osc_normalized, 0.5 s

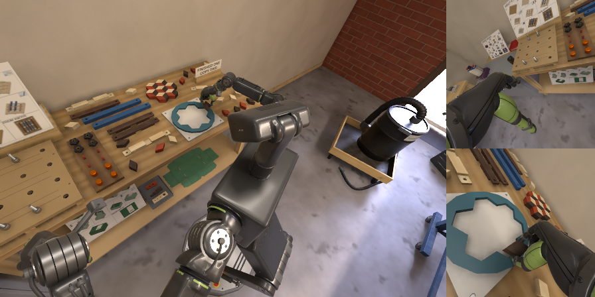R 490 -470 74, -1 -1 -100, 97 23 -1, 17, tips 15 25 124, 16 69 125, 6 45 63, -10 42 56, -22 41 51. L 331 427 284, 1 1 -100, -97 -26 -1, 96, tips 15 12 123, 21 -106 124, 4 -106 125, -13 -107 122, -28 -104 102. Base. Camera 11 356 889, 22 -58 -79, -85 -51 14

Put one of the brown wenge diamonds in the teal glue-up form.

[0.004, 0.031, -0.135, 0.002, -0.019, -0.014, 0.96, 0.000, 0.000, 0.000, 0.000, 0.000, 0.000, 0.000, 0.000, 0.000, 0.000, 0.000, 0.000, 0.000, 0.000, 0.000, 0.000, 0.000, 0.000, 0.000, 0.000, 0.000, -1.00, 0.000, 0.000, 0.000, 0.000, 0.000, 0.000, 0.000, 0.000, 0.000, 0.000, 0.000, 0.000, 0.000, 0.000, 0.000, 0.000, 0.000, 0.000]
